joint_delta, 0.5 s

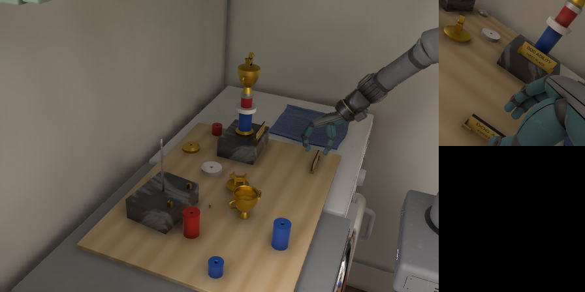R joints 34 14 -6 124 65 39 -86, 419 -151 66, 0 27 -96, 100 -1 0, 34, tips 13 16 104, 17 63 105, 3 63 105. Torso joints 535. Base. Camera 279 936 702, 31 -80 -52, -92 -38 4

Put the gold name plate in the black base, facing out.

R502503498499499500494501t500500500i500500500m500501500 B500500500
